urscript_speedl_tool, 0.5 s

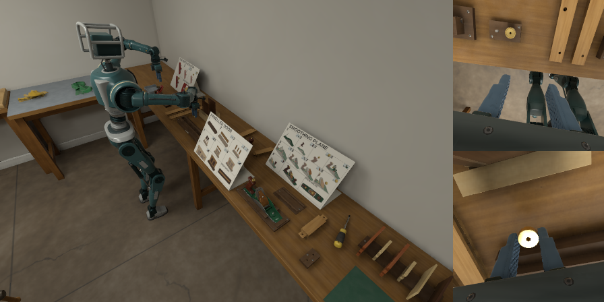R -253 917 1528, -1 100 1, 56 1 -83, 27. L -536 693 1710, -1 100 1, 48 1 -88, 50. Base. Camera 1826, 0 65 76, 100 0 0

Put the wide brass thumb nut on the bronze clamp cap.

speedl(in_tool([-0.003, 0.005, -0.155, 0.00, 0.00, 0.00]), a=5) # right
rq_move(211) # right
speedl(in_tool([0.150, -0.129, -0.062, -0.02, 0.00, -0.10]), a=5) # left
rq_move(139) # left
set_base([0.000, 0.000, 0.000])
